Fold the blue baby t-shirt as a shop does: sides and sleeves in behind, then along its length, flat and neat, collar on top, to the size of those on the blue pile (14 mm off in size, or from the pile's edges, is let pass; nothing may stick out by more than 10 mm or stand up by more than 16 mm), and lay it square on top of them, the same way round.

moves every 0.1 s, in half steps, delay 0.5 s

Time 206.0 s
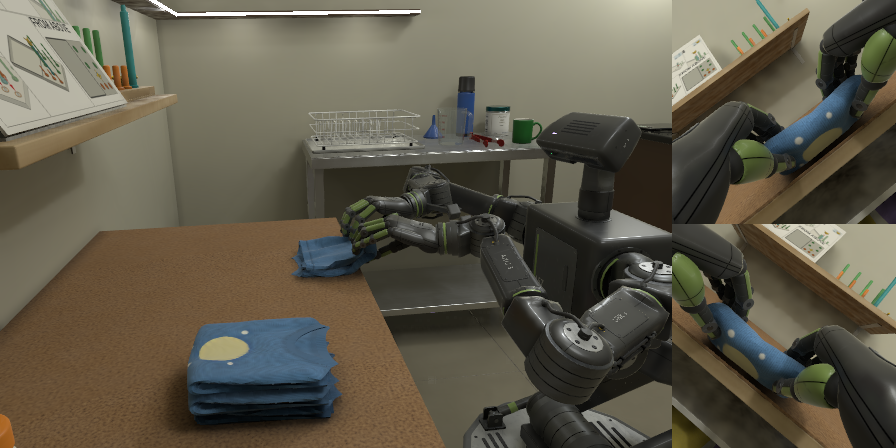C517 R508589515436570469438429468011t515546625i521569626m504576625r488575622l473578609e558583614 L513591488428569513567573485011t515453625i521430626m504424625r488426622l473411609e574597405

Ri499498499m500495500r500495500l500495500 Lm500505500r500505500
Rm500495500r500495500l500495500 Li499503499m500505500r500505500
Rm500495500r500495500l500495500 Lm500505500r500505500
Rm500494500r500495500l500495500 Lm500506500r500505500
Ri500498500m500494500r500495500l500495500 Lm500506499r500505500
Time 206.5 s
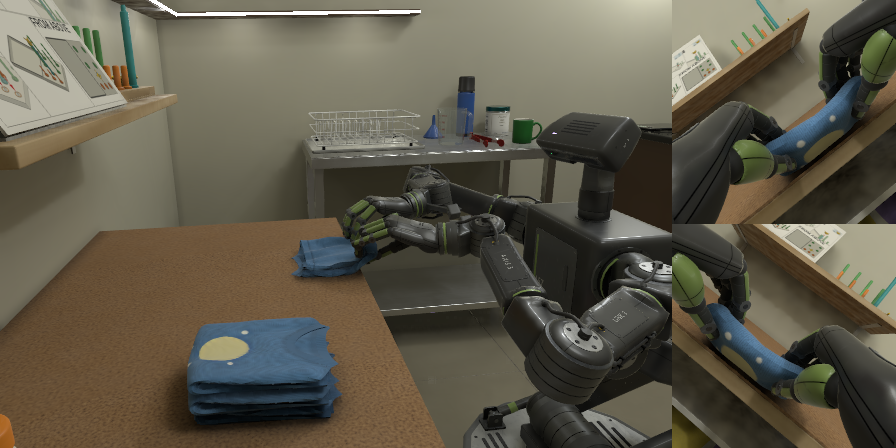C517 R508589515436570469438429468007t515544625i522564626m504568625r488567622l473570609e558583614 L513591488428569513567573485007t515455625i522435626m504431625r488433622l472410609e574597405

Rm500493499r500495500l500495500 Li500503499m500507499r500505500
Rm500492499r500494500l500495500 Lm500507499r500505500
Rm500492498r500494500l500495500 Lm500507499r500505500
Rt500508498i500495499m500497498r500498500l500498500 Lm500508499r500506500
Rt500515496i500492498m501496498l500499500 Lt500493498m500503498r500500499
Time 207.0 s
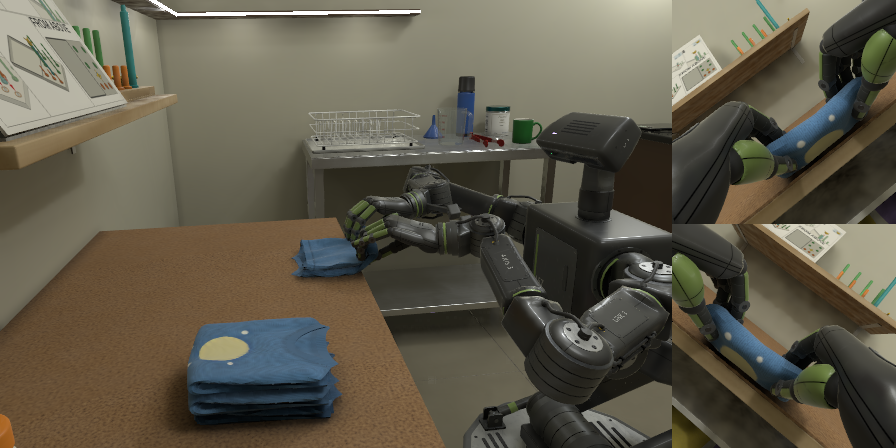C517 R508589515436570469438429468006t515543626i521565626m504563626r488560622l472563609e558583614 L513591488428569513567573485005t515456626i521436626m504436626r488440622l472410609e574597405

Rt501522493i499489497m501494497 Lt500486495i500507498m501505497
Rt502524491i499488496m501492496r500499499 Lt501479492i500510497m501506496r500498500
Lt501477492i500512497m501508497l500501500
Rm500491496
hold
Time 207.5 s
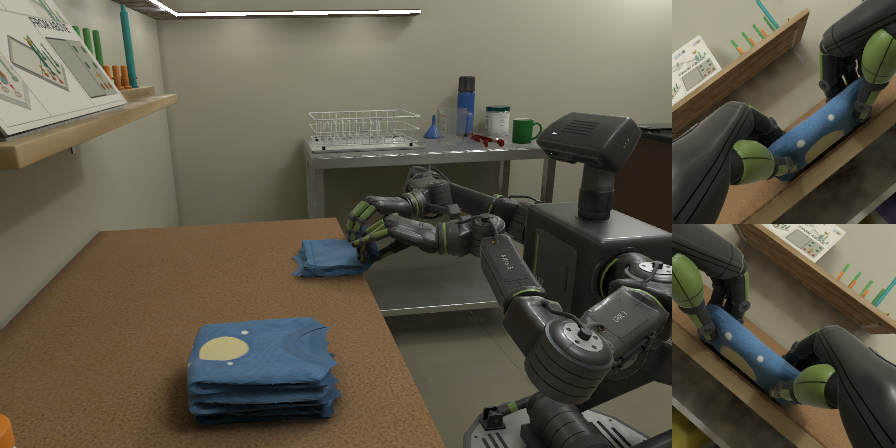C517 R508589515436570469438429468005t516542626i521564626m503559627r487554622l472556609e558583614 L513591488428569513567573485005t516458626i521436626m503442627r488449622l472410609e574597405

Ll500502500
Lt501479492
hold
Ll500502500
hold
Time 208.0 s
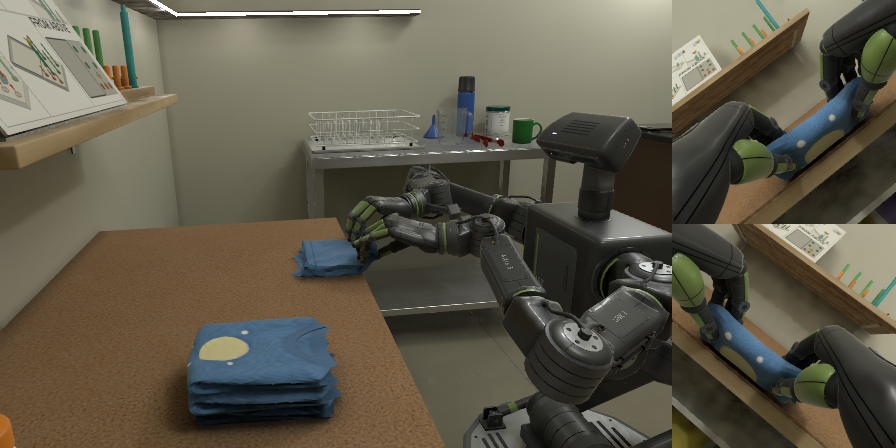C517 R508589515436570469438429468003t515544625i521563626m504561627r487554622l472556609e558583614 L513591488428569513567573485003t516456625i522437626m504439627r488446622l472411609e574597405

hold
Ll500502500
hold
hold
Ll500502500
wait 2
Ll500502500
hold
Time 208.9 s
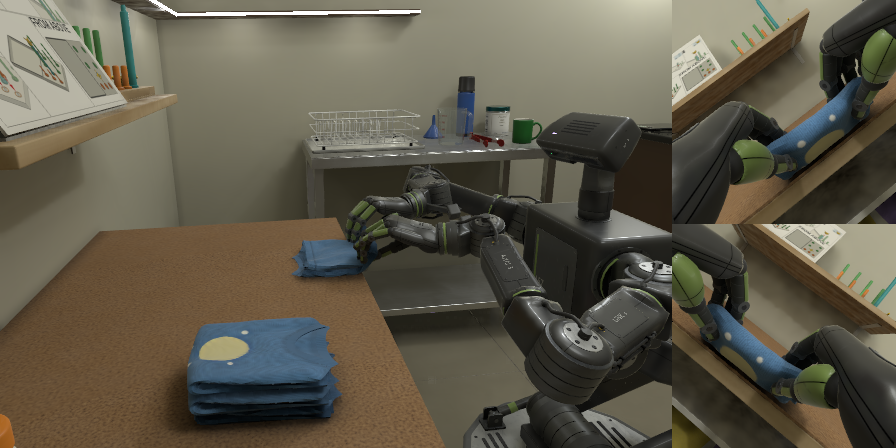C517 R508589515436570469438429468003t515544625i521563626m503561627r487554622l472556609e558583614 L513591488428569513567573485003t516456625i522437626m504439627r488446622l472419609e574597405

hold
Ll500502500
hold
hold
Ll501502500
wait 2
Ll500501500
hold
Ll500501500
Ll500501500
hold
Ll500501500
Ll500501500
hold
Ll500501500
Ll500501500
R500492500e503488501 L502494499
R500484500e503480501 L502484499l500501500e500484500
R502472499e501474502 L502472499e500472500
R503464501e501466502 L502464499l500501500e500466500
R503454501e501458502 L502454499l500501500e498460501
R502446499e500454500 L502446499e499452503
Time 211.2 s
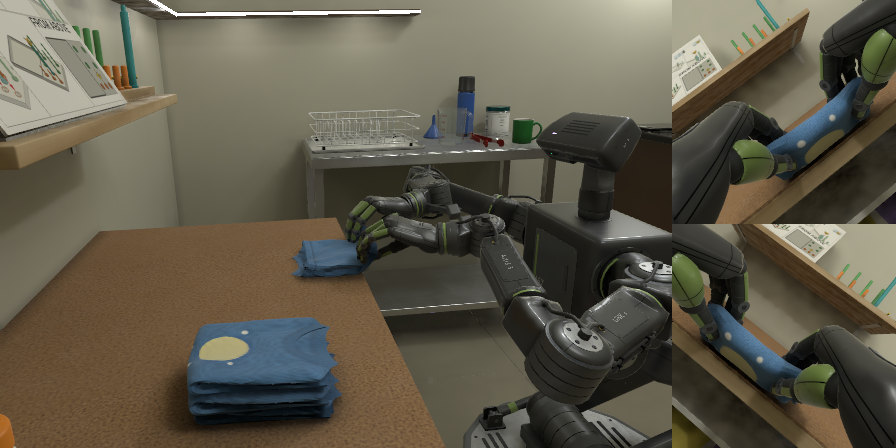C517 R508589515436570469438429468003t515544625i521563626m503561627r487554622l472556609e558582614 L513590488428569513567573485003t516456625i522437626m504439627r488446622l472425609e574597405

R502448499e500456500 L502450499l500501500e498452501
R503456501e501458502 L502456499l500501500e500458500
R501458502e501458502 L502458499e500458500
R500454500e501456502 L503454501l500501500e500456500
R502456499e500458500 L502456499e498458501
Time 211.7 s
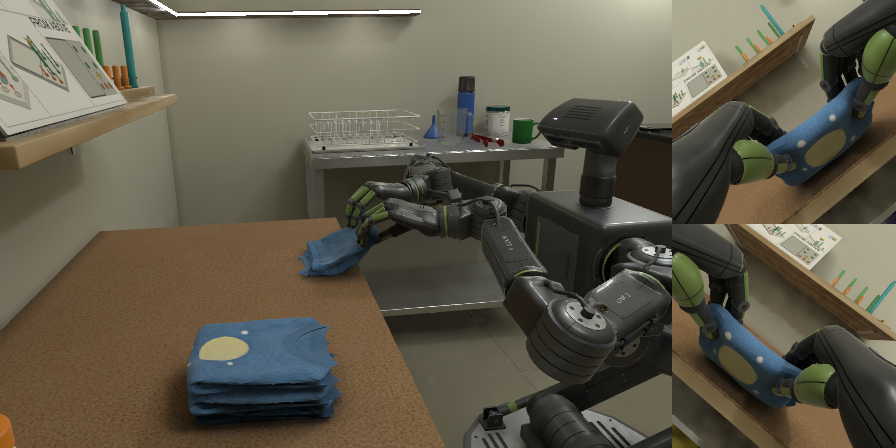C517 R508578515436570469438429468003t515544625i521563626m503561627r487554622l472556609e559571614 L513580488428569513567573485003t516456625i522437626m504439627r488446622l472427609e574587405

R502458499e500460500 L502458499l500501500e500460500
R502460499e501462502 L502460499e500462500
R503462501e501464502 L502460499l500501500e500464500
R503462501e501466502 L502462499e500464500
R503466501e501468502 L503466501e500466500
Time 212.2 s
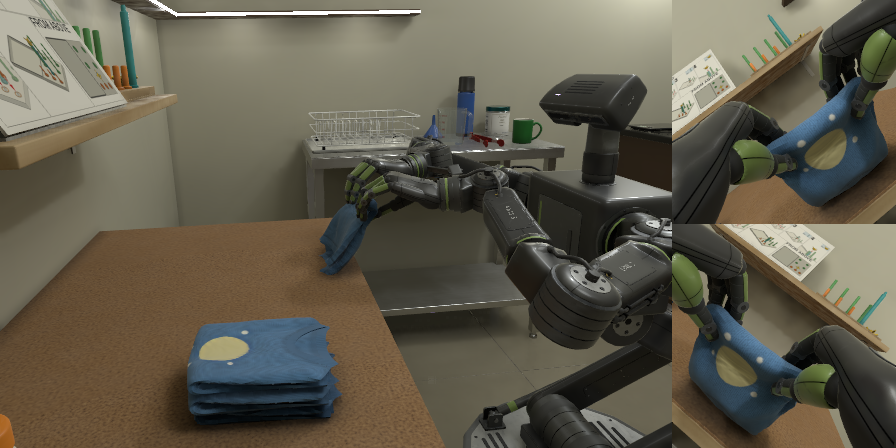C517 R508567515436570469438429468003t515544625i521563626m503561627r487554622l472556609e559562614 L513569488428569513567573485003t516456625i522437626m504439627r488446622l472428609e574577405

R502466499e500468500 L502466499l500501500e500468500
R502464499e500468500 L502466499e500468500
R502468499e500470500 L502468499e500470500
R503470501e501472502 L503470501l501501500e498470501
R503468501e499472503 L503468501e498470501
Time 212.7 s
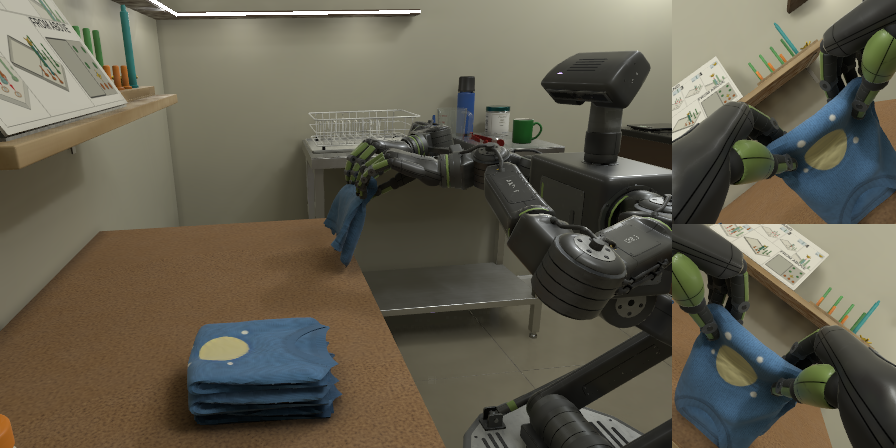C517 R508556515436570469438429468003t515544625i521563626m503561627r487554622l472556609e559549614 L513558488428569513567573485003t516456625i522437626m504439627r488446622l472429609e574565405

R503462501e499466503 L503462501e500464500
R502458499e501460502 L502458499e500460500
R502464499e501464502 L504464498e500466500
R502468499e500468500 L504468498e500468500
R503472501e499472503 L502472499e500472500
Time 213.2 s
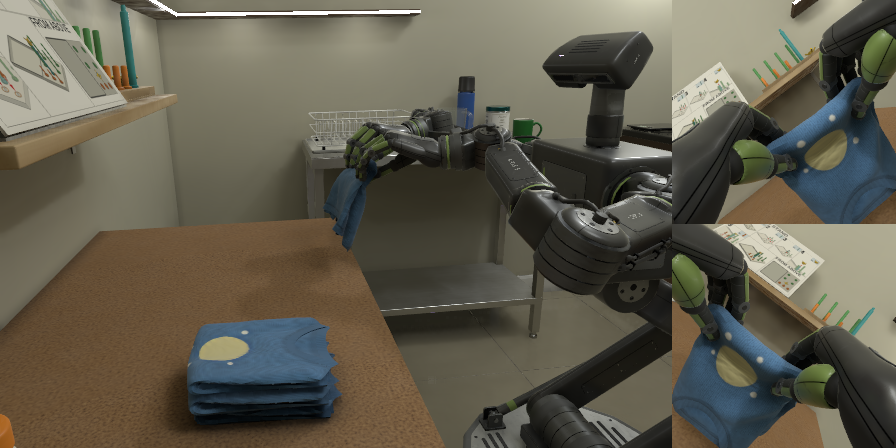C517 R508548515436570469438429468003t515544625i521563626m503561627r487554622l472556609e559541614 L513549488429569513567573485003t516456625i522437626m504439627r488446622l473430609e574556405

R503482501e499480503 L502482499e500480500
L502492499
hold
hold
hold
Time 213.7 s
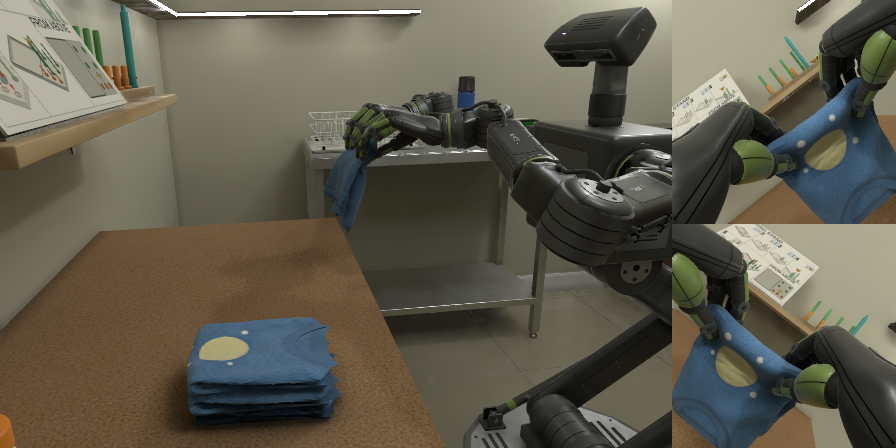C517 R508539515436570469438429468003t515544625i521563626m503561627r487554622l472556609e559532614 L513540488428569513567573485003t516456625i522437626m504439627r488447622l473430609e574547405

hold
hold
hold
hold
hold
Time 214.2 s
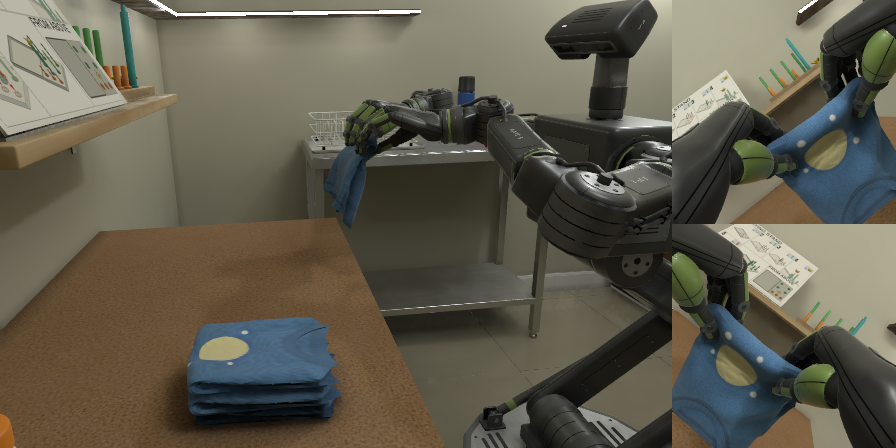C517 R508538515436570469438429468003t515544625i521563626m503561627r487554622l472556609e559531614 L513540488428569513567573485003t516456625i522437626m504439627r488447622l473430609e574546404

hold
hold
hold
hold
hold
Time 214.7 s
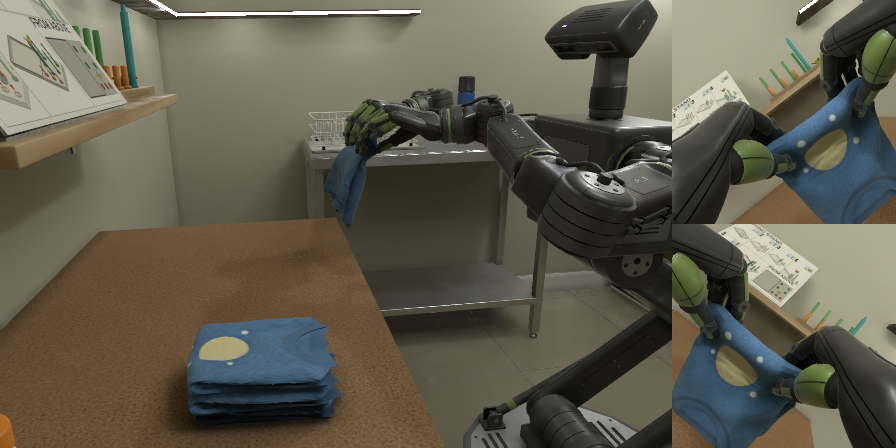C517 R508538515436570469438429468003t515544625i521563626m503561627r487554622l472556609e559531614 L513539488428569513567573485003t516456625i522437626m504439627r488447622l473430609e574546404

hold
hold
hold
hold
hold
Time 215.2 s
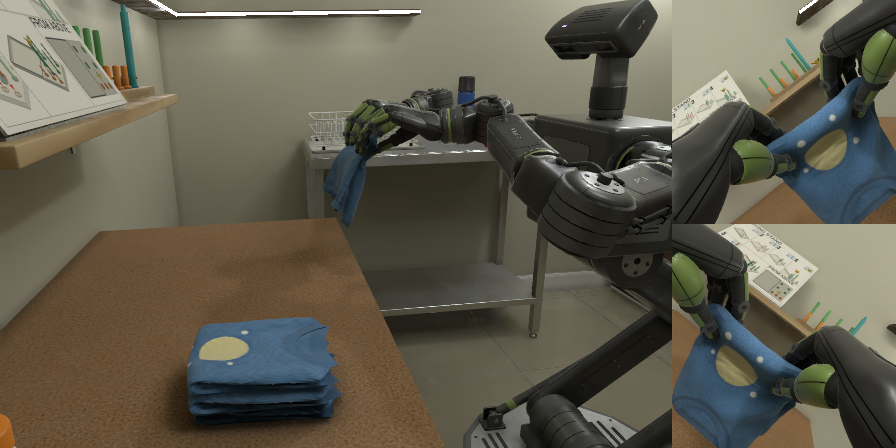C517 R508538515436570469438429468003t515544625i521563626m503561627r487554622l472556609e559531614 L513539488428569513567573485003t516456625i522437626m504439627r488447622l473430609e574546404

hold
hold
hold
hold
hold
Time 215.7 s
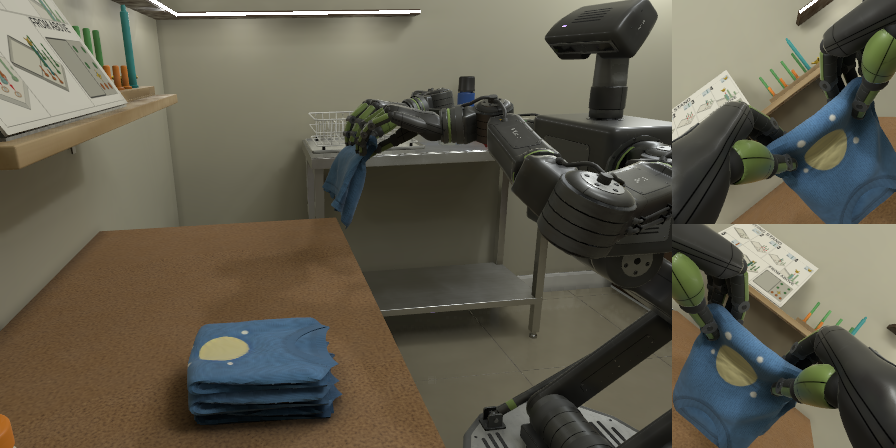C517 R508538515436570469438429468003t515544625i521563626m503561627r487554622l472556609e559531614 L513539488428569513567573485003t516456625i522437626m504439627r488447622l473430609e574546404

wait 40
R504496500499500498500 L504496500501500497500
R507496501497500495500 L507496501501500493500
R510494502498500492500 L509496500502500490500
R512494501499502489500 L512496501504500489500
R512494501500502487500 L513494500506498488500
R513494500499502485500 L513492500505498487500
R516492501499502485500 L516494501505498482500
R517492503500502482500 L517494503504498480500
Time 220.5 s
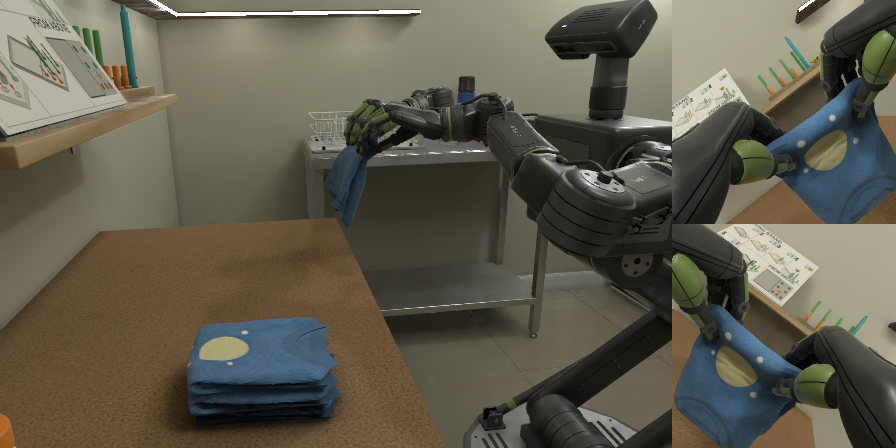C517 R509538515438572468436430468003t515544625i521563626m503561627r487554622l472556609e559530614 L513539488431571514570570486003t516456625i522437626m504439627r488447622l473430609e574545405

R517492503500502480500 L519492502504498480500
R519494502499502479500 L518494500506498480500
R519494502500502478500 L518494500508498479500
R519494502500502478500 L519494502505498478500
R521494501500502478500 L519494502504498476500
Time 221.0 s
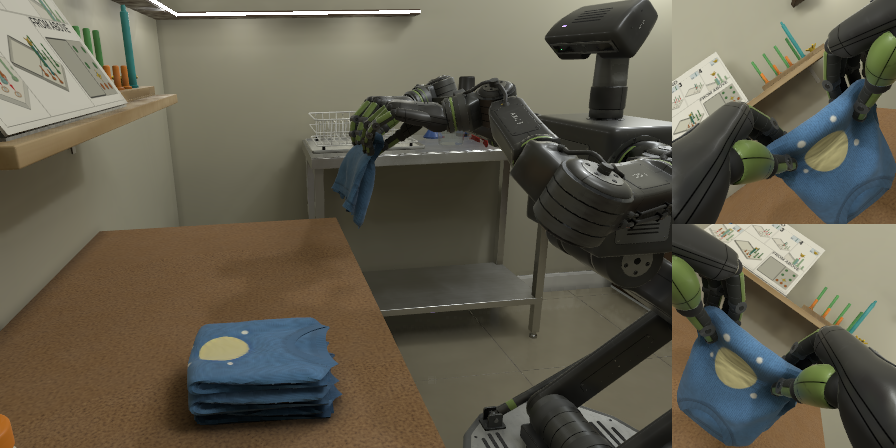C517 R513537515448579469426440470003t515544625i521563626m503561627r487554622l472556609e560526613 L517539488441579516579561490003t516456625i522437626m504439627r488447622l473430609e572541406

R520494504502504477500 L519496502506498475500e497480508
R520496504502504477500 L518496500507498477500
R519496502502502477500 L518496500505496478500
R518496500502502477500 L519498502505498478500
R516496501500502478500 L518496500505498478500
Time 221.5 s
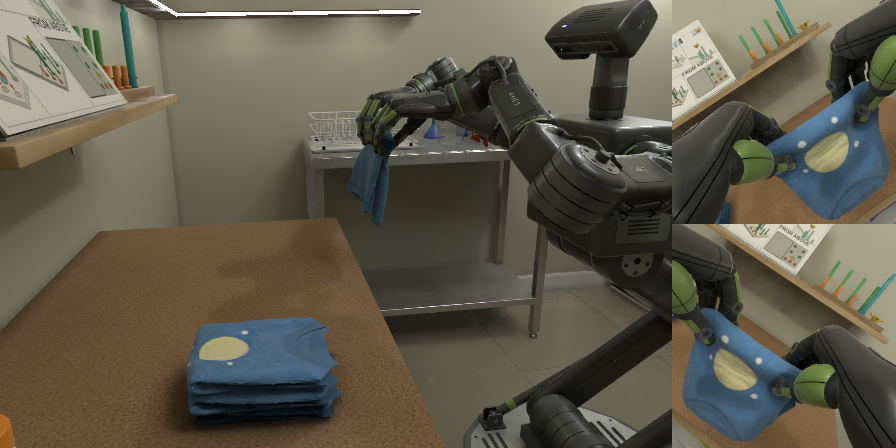C517 R518536516465589469415456471003t515544625i521563626m503561627r487554622l472556609e560522612 L522538489458589519590544494002t516455625i522437626m504439627r488447622l473430609e571537409

R514496502501502479500 L516496501503498479500
R515496504501502479500 L514496502503498479500
R514498502502502481500 L513498500502498481500
R512498501503502483500 L513498500503498483500
R512498501502502486500 L513498500502498486500
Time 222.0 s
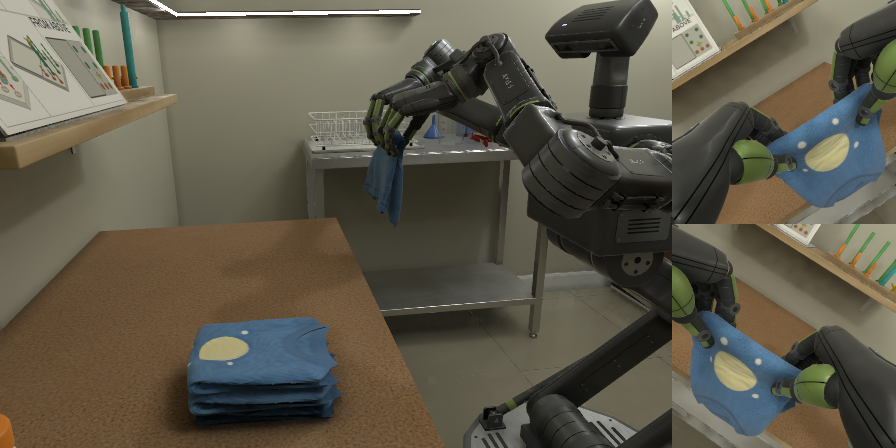C517 R524536516485595472406477473003t515544625i521563626m503560626r487554622l472556609e560519610 L528538490478595524597523498002t516455625i522437626m504439627r488447622l473430609e570534411

R512496501500502487500 L511498499501498488500
R509498500500502491500 L509498500502500490500
R505498502501500493500 L507498501501500493500
hold
hold
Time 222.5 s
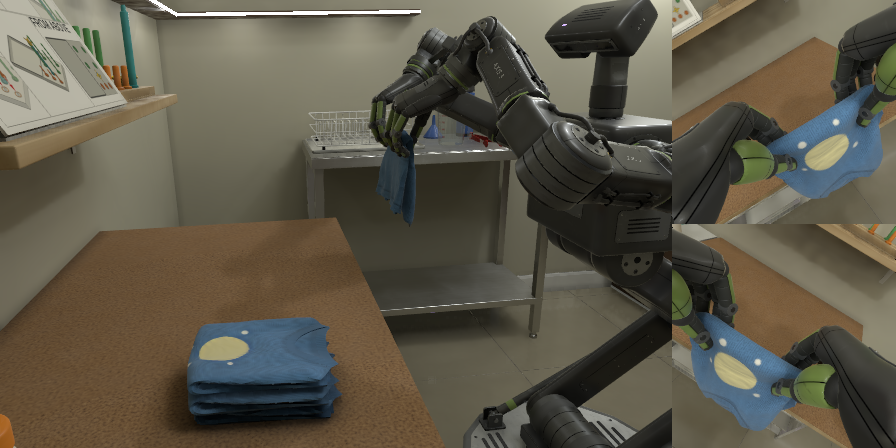C517 R527536517502596473403495475003t515544625i521563626m503560626r487554621l472556609e559517608 L532538490495596526600505501002t516455625i522437626m504439627r488447622l473430609e569532413

hold
hold
hold
hold
hold
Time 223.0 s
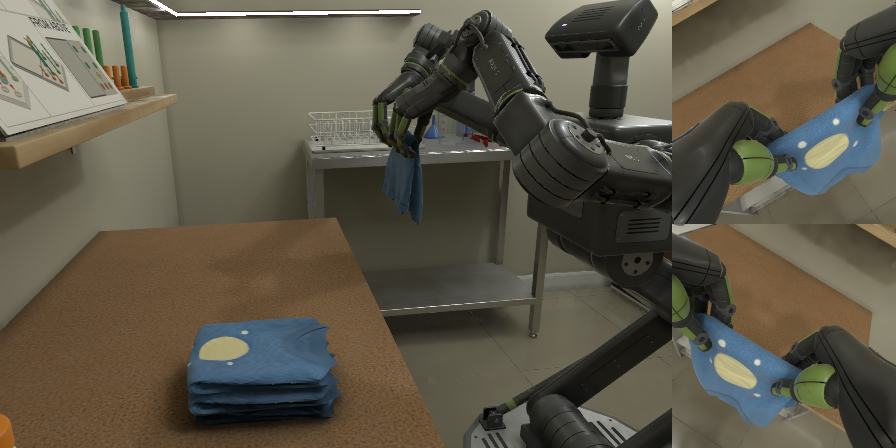C517 R529536517509596474403502475003t515544625i521563626m503560626r487554621l472556609e559517607 L533538491501596527600498501002t516455625i522437626m504439627r488447622l473430609e568532414

B501503500
B504509500
R503498496 L501498497502500499500 B508518500
L500500491 B512526500
L499500489 B515534500
B518541500
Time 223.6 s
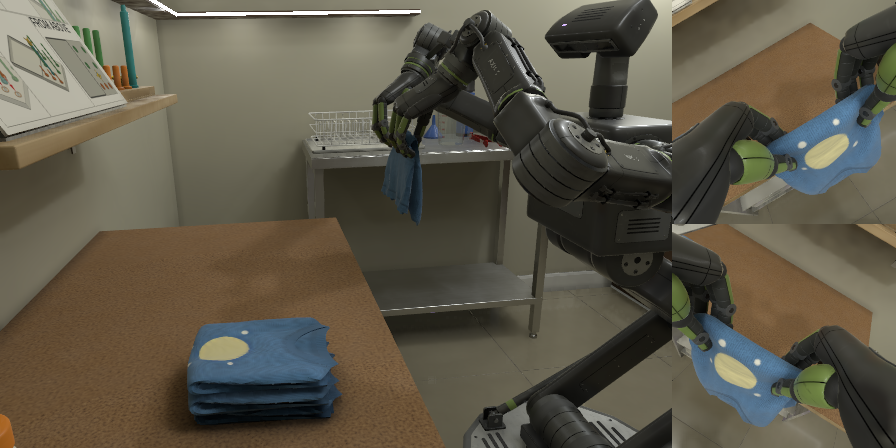C517 R529536517508596474403502475003t515544625i521563626m503560626r487554621l472556609e559517607 L533538491501596527600498501002t516455625i522437626m504439627r488447622l473430609e568532414

B520547499
B523551499
B525556500
B526559500
B527561500
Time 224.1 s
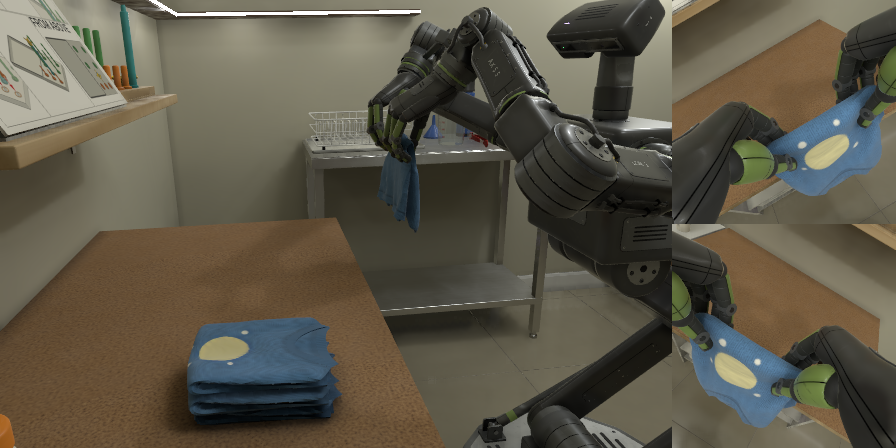C517 R524536501508596474403502475003t515544625i521563626m503560626r487554621l472556609e554517590 L529538474502596527600498501002t516455625i522437626m504439627r488447622l473430609e564532397

B527562500
B527563500
B527561499
B526558499
B524554500
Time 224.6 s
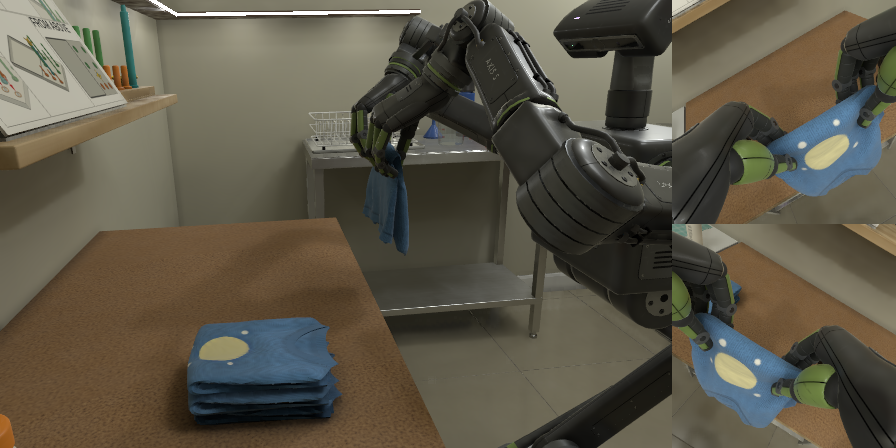C517 R514536468508596474403502475003t515544625i521563626m503560626r487554621l472556609e544517558 L519538441502596527600498501002t516455625i522437626m504439627r488447622l473430609e553532365

B522550500
B519544500
B516538500
B513531500
B511523500
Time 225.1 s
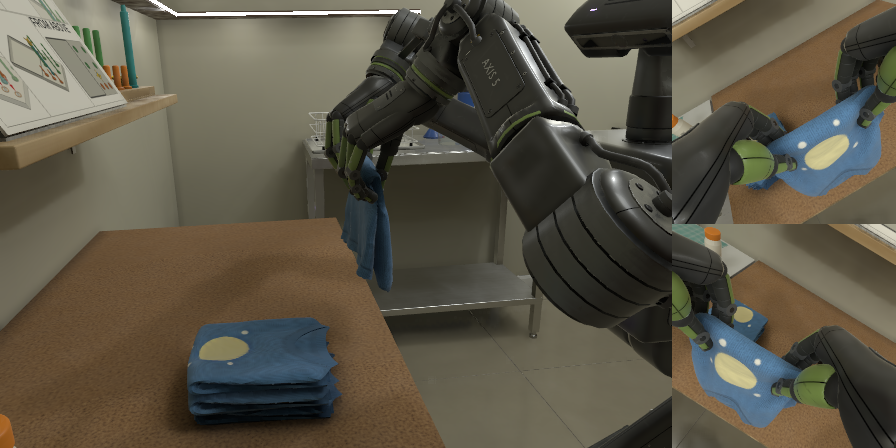C517 R504536433508596474403502475003t515544625i521563626m503560626r487554621l472556609e534517524 L508538407502596527600498501002t516455625i522437626m504439627r488447622l473430609e543532330

B507515500
B503507500
hold
hold
hold
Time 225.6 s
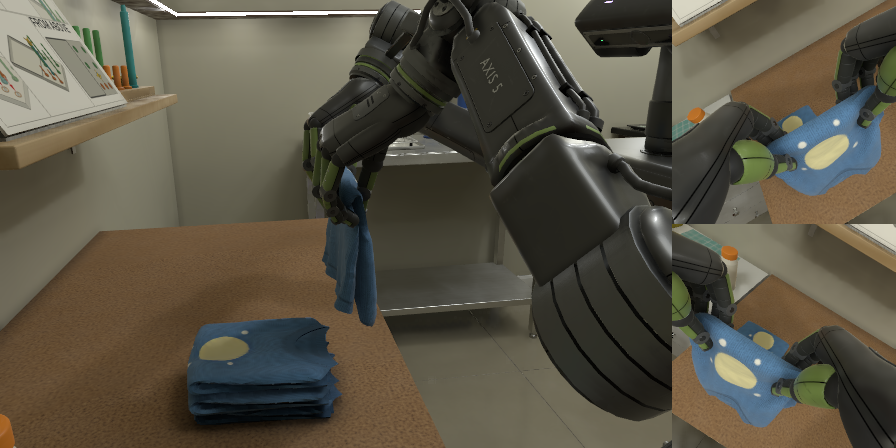C517 R498536413508596474403502475003t515544625i521563626m503560626r487554621l472556609e528517503 L502538386502596528600498501002t516455625i522437626m504439627r488447622l473430609e537532310

hold
hold
hold
hold
hold
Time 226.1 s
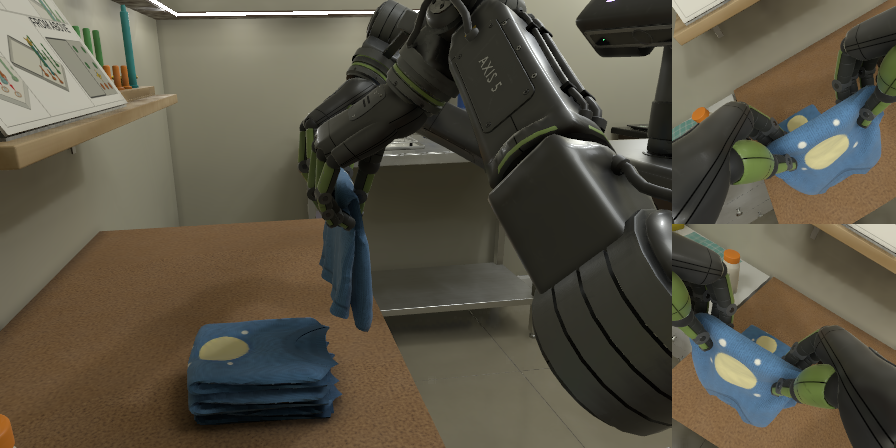C517 R498536412508596474403502475003t515544625i521563626m503560626r487554621l472556609e528517501 L502537385502596527600498501002t516455625i522437626m504439627r488447622l473430609e536532308

hold
hold
hold
hold
hold
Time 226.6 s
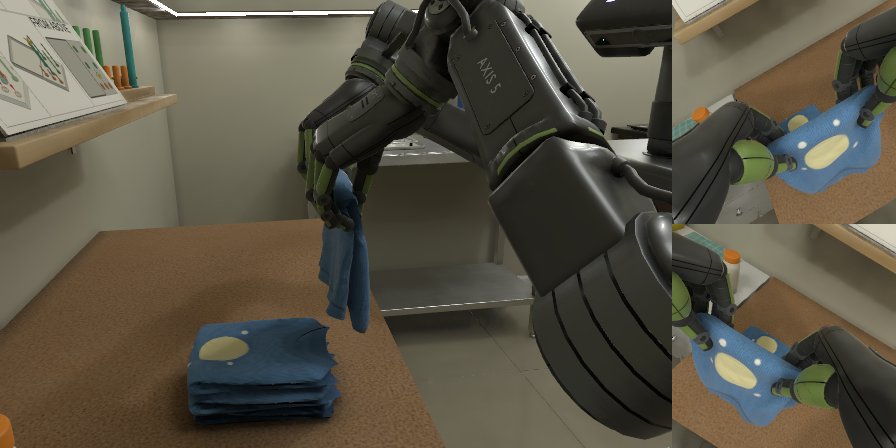C517 R498536411508596474403502475003t515544625i521563626m503560626r487554621l472556609e528517501 L502538385502596527600498501002t516455625i522437626m504439627r488447622l473430609e536532308

hold
hold
hold
hold
hold
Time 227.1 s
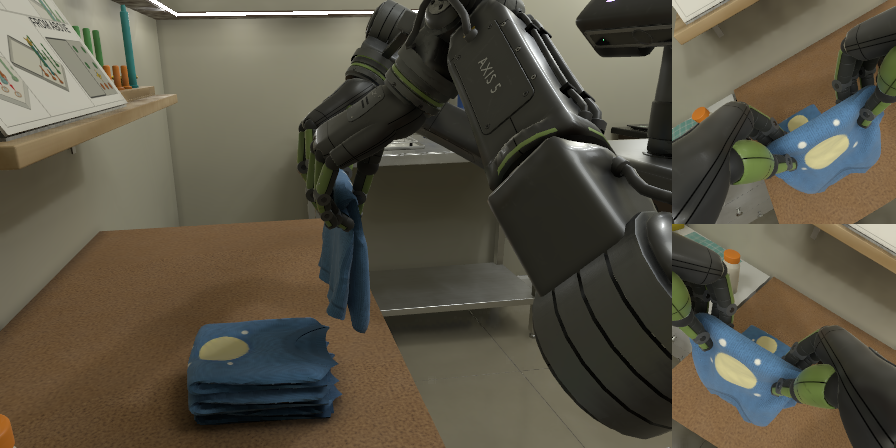C517 R498536411508596474403502475003t515544625i521563626m503560626r487554621l472556609e528517501 L502538385502596527600498501002t516455625i522437626m504439627r488447622l473430609e536532308

hold
hold
hold
hold
hold
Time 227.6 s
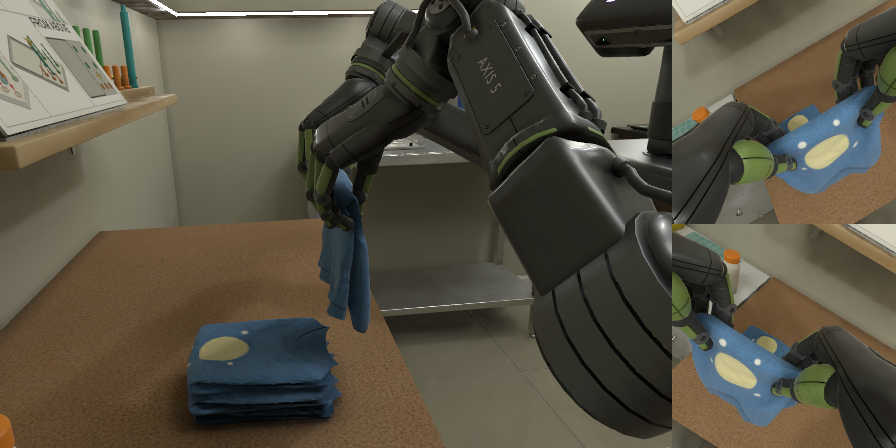C517 R498536411508596474403502475003t515544625i521563626m503560626r487554621l472556609e528517501 L502538385502596527600498501002t516455625i522437626m504439627r488447622l473430609e536532308

hold
hold
hold
hold
hold
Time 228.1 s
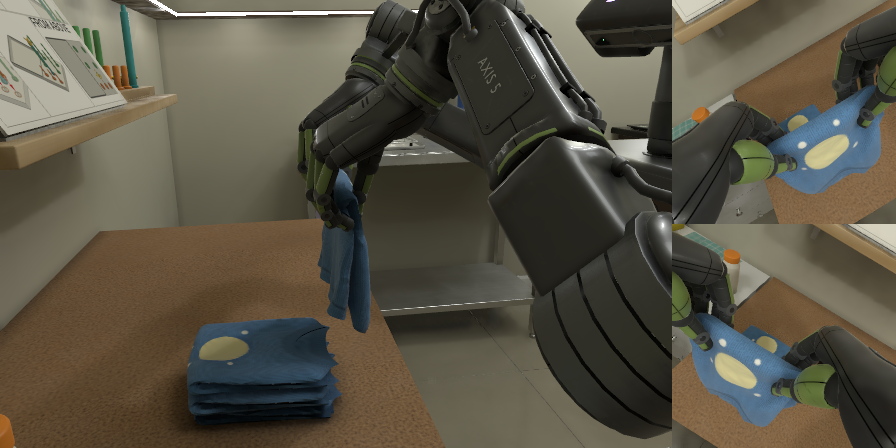C517 R498536411508596474403502475003t515544625i521563626m503560626r487554621l472556609e528517501 L502538385502596527600498501002t516455625i522437626m504439627r488447622l473430609e536532308

hold
hold
hold
hold
hold
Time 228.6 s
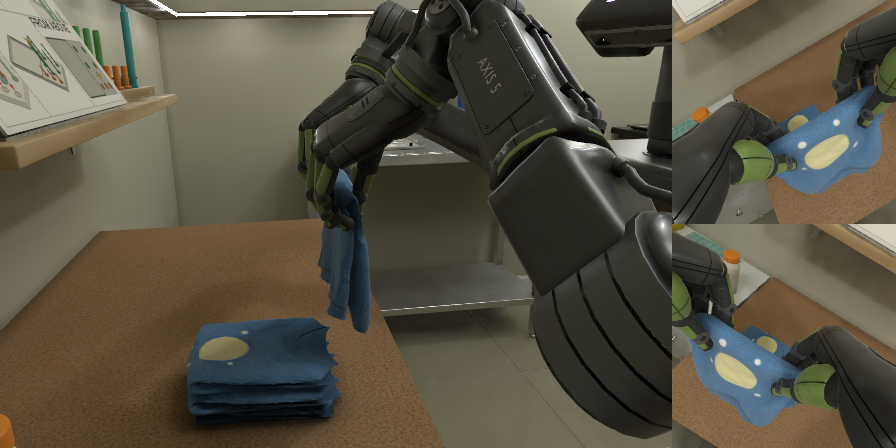C517 R498536411508596474403502475003t515544625i521563626m503560626r487554621l472556609e528517501 L502538385502596527600498501002t516455625i522437626m504439627r488447622l473430609e536532308

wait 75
R502500499501500497500 L502500499499498498500
R501502497 L501502497500498496500e505488497
R498506496502498495500 L499506498500498496500e509488491
R498508496501498493500 L498508496501500493500e507492492
R498510496502500490500 L497510495502500490500
R498510496501502488500 L497510495502500490500
R496512497501500488500 L497512495501500488500
R498514496501500488500 L497512495501500488500
R497514495503500488500 L497514495503500488500
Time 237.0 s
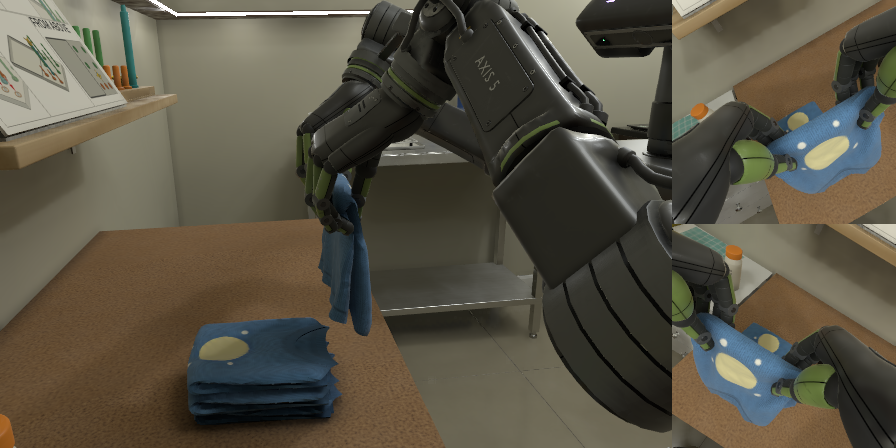C517 R497538411513596475404506474003t515544625i521562626m503560626r487554621l472556609e527518500 L501539384506596527600494502002t516455625i522437626m504439627r488447622l473430609e538530307

R497512495503500488500 L497514495503500488500
R497512495501500488500 L497512495501500488500
R498512496499500489500 L498512496501500488500
R499510498500500491500 L498512496500500491500
R499508498503500492500 L498510496500500491500
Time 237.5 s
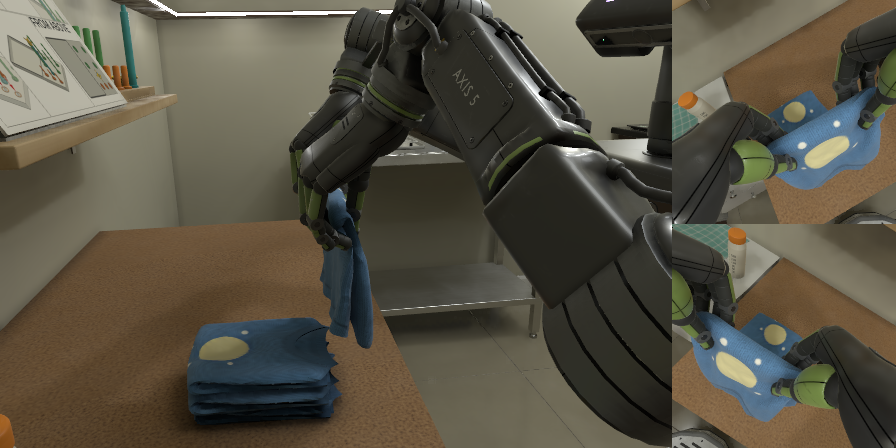C517 R496542410523594477405517475003t515544625i521562626m503560626r487554621l472556609e524519497 L501543383516594529598483502002t516455625i522437626m504439627r488447622l473430609e537533307

R499506498502500495500 L500506496501500493500
R499504498500500496500 L501504497
hold
L502498499
hold
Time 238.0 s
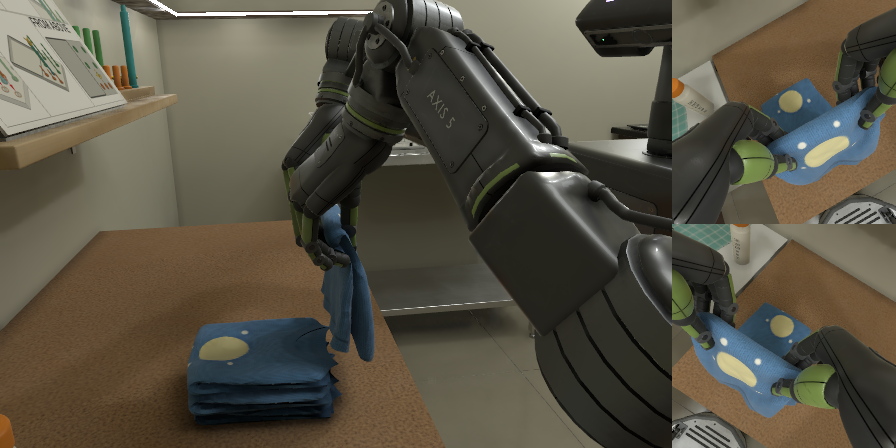C517 R496545409533592478407527475003t515544625i521562626m503560626r487554621l472556609e522521495 L500547382526592530596473501002t516455625i522437626m504439627r488447622l473430609e536535307

hold
hold
hold
hold
L502498499499500498500
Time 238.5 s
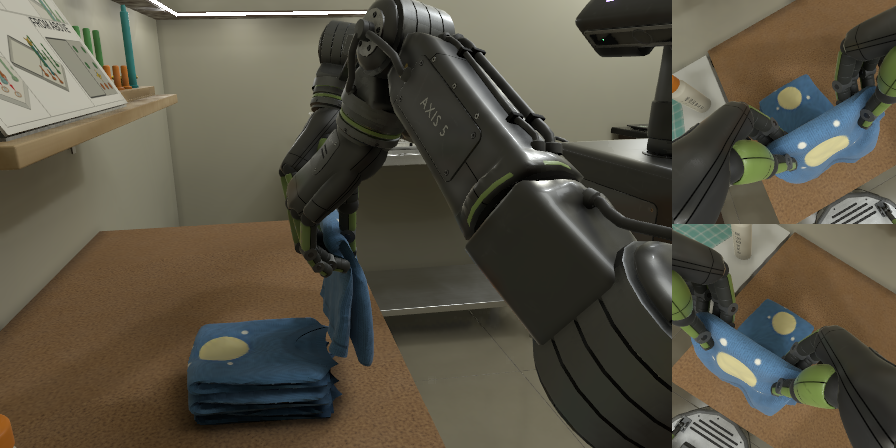C517 R495546408535591478408529475003t515544625i521562626m503560626r487554621l472556609e522521495 L500547382527591531596471501002t516455625i522437626m504439627r488447622l473430609e536535307

hold
hold
L503498501
hold
hold
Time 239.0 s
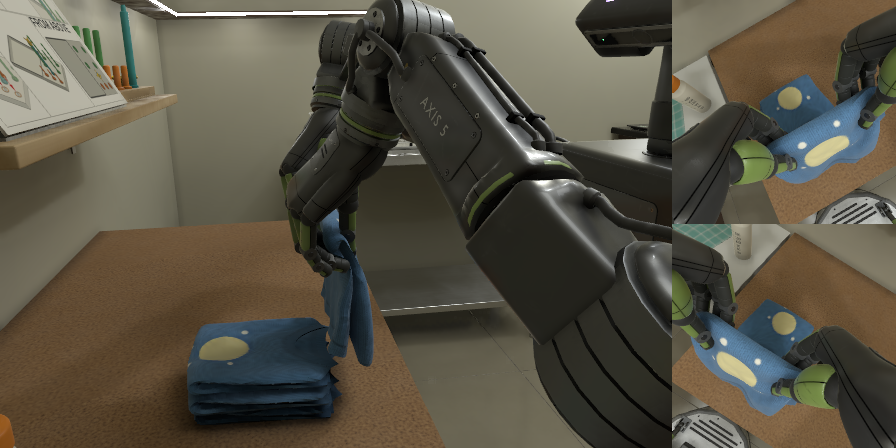C517 R495546408535591478408529475003t515544625i521562626m503560626r487554621l472556609e522521495 L500547382527591530596471501002t516455625i522437626m504439627r488447622l473430609e536535307

hold
R502504499 L502504499
R502512499501502497500 L502512499501500497500
R501514502 L502514499
R500514500501500497500 L500514500501500497500
R500512500500500496500 L500512500501500497500
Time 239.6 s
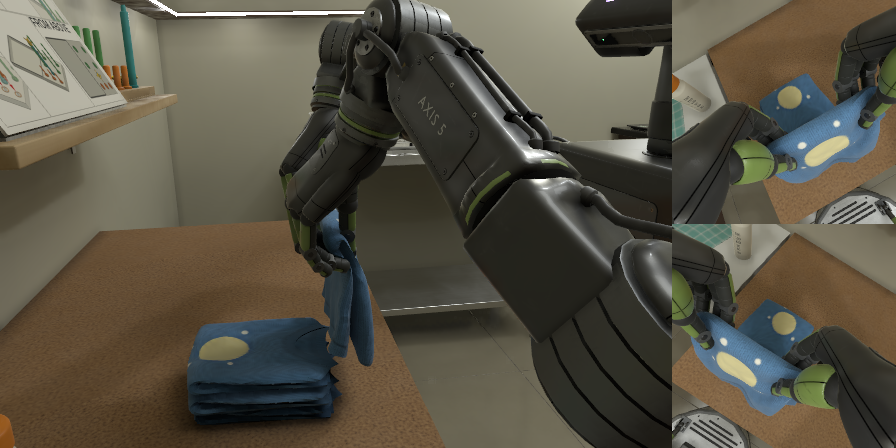C517 R495546408535591478408529475003t515544625i521562626m503560626r487554621l472556609e522521495 L500547382528591530596471501002t516455625i522437626m504439627r488447622l473430609e536535307

R498510501500500496500 L499510498501500497500
R496508500 L495508498500500496500
R490506498501500497500 L490506498
R486506498500500496500 L486506498500500496500
R481506498500500496500 L480506496
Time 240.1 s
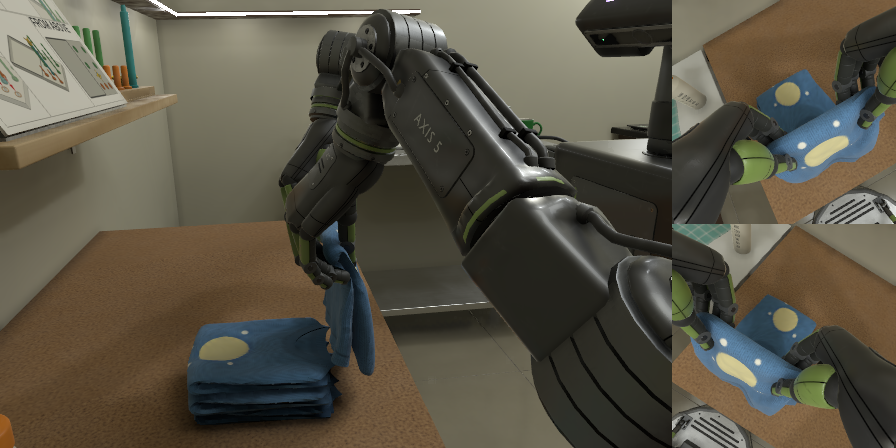C517 R495550408537590478408532476003t515544625i521562626m503560626r487554621l472556609e521523495 L499551382530590531595468501002t516455625i522437626m504439627r488447622l473430609e536538307

R480504496500500496500 L480504496501500497500
R481502498501500497500 L480504496501498497500
R481502498501500497500 L481504498500500496500
R481502498501500497500 L481502498500500496500
R479502499501500497500 L480502496
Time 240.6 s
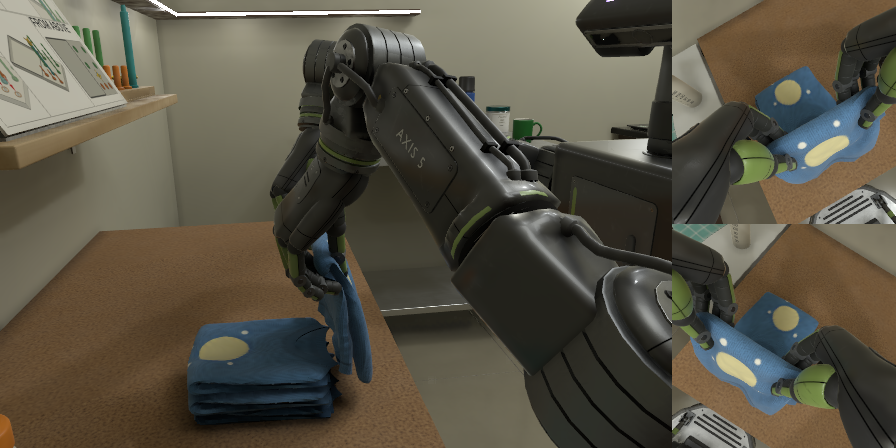C517 R492552408540589478410535475003t515544625i521562626m503560626r487554621l472556609e520525493 L496554381533589531594465501002t516455625i522437626m504439627r488447622l473430609e535539308

R479502497501500497500 L480502496501500497500
R480502496500500496500 L480502496501500497500
R479504497 L480504496501500497500
R479504497501502497500 L479504497501500497500
R481504498501502497500 L479506497500500496500
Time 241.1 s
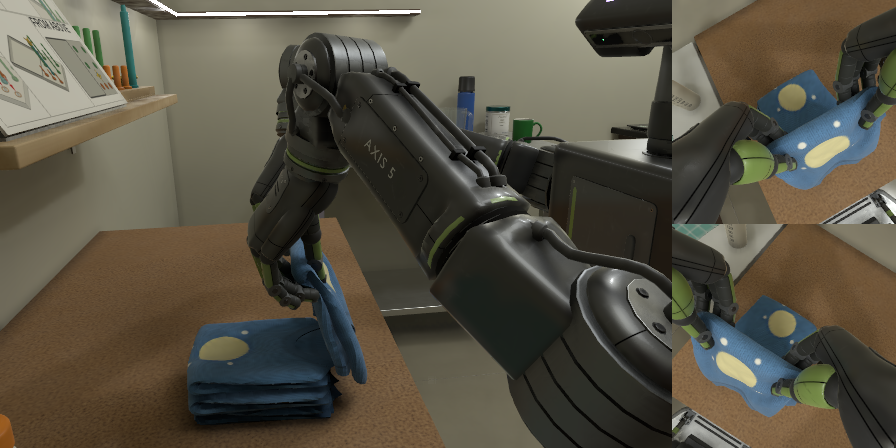C517 R486553407543588479411538476003t515544625i521562626m503560626r487554621l472556609e518526489 L490555380536588532592462501002t516455625i522437626m504439627r488447622l473430609e534540310

R481506498500500496500 L481506498500500496500
R479508499 L481506498
R480508496501500497500 L480508496501498497500
R480506496501500497500 L480508496500500496500
R481506498500500496500 L480508496500500496500
